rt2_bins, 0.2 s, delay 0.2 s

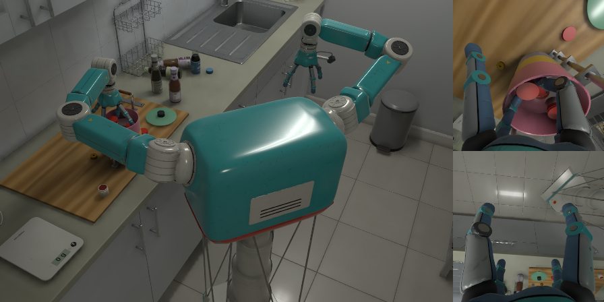R 361 -344 299, 0 -1 -100, 0 100 -1, 126, tips 0 -73 123, 72 0 123, 0 72 123, -72 0 123. L 551 334 171, 0 1 -100, 67 -75 -1, 34, tips 0 23 123, 88 0 115, 0 -25 123, -87 0 116. Base. Camera -819 470 1167, 69 -30 -66, -38 -92 2

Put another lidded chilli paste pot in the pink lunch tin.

0 128 128 128 128 128 128 0 128 128 128 128 128 128 128 128 128 128 128 128 128 128 128 128 128 128 172 128 129 128 127 128 129 128 127 128 128 128 128 128 128 128
